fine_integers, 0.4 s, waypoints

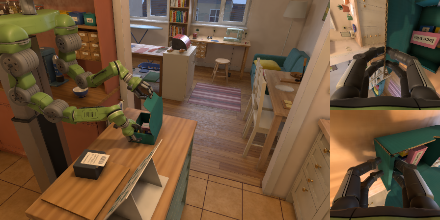R 583 -73 48, 32 43 -84, 1 89 46, 4, tips 18 -14 145, 18 7 146, -18 12 147, -18 -10 146. L 624 70 246, 79 -2 -61, -61 1 -79, 0, tips 19 6 145, 18 -6 145, -18 -6 145, -18 6 145. Base. Camera 883 -1008 808, -13 85 -51, 98 17 3
58303,-7263,4766,1265,27407,6671,446,1821,-1391,14477,1842,655,14609,-1842,1166,14673,-1842,-1036,14589,62352,6974,24562,-16672,16913,-8340,0,1851,640,14490,1842,-563,14474,-1842,-597,14467,-1842,618,14522,0,0,0

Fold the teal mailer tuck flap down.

58297,-7263,4627,1240,27478,6784,0,1835,1188,13087,1842,-3222,11643,-1842,-3230,11474,-1842,2988,11681,62017,7023,20729,-14700,15011,-10125,0,1851,-2055,12800,1842,3135,11893,-1842,3038,11902,-1842,-3135,11666,4,-9,-10
